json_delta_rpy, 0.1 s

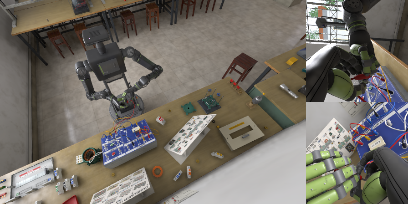R 429 32 987, 26 94 -24, 95 -30 -12, 0, tips 17 36 106, 20 56 108, 6 45 63, -10 43 56, -22 42 51. L 422 32 1012, 57 -51 -65, 45 85 -27, 25, tips 15 -27 124, 21 -67 125, 4 -67 125, -12 -67 122, -28 -69 109. Base. Camera 1087 5 2018, -48 18 -86, 42 90 -4

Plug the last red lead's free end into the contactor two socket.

{"left": {"position": {"x": 1.1, "y": -0.7, "z": -1.1}}}
